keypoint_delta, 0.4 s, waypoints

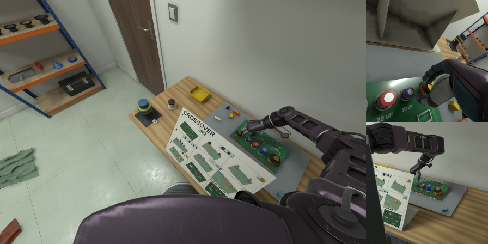R 358 612 305, 0 100 0, -100 0 8, 30, tips 13 18 104, 19 60 105, 5 60 105, -9 34 55, -19 34 49. Base. Camera 695, 0 84 54, 100 0 0

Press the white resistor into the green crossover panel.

R470490540493500471507500529t500500500i500500500m501500500r500500500l500500500 B500500500
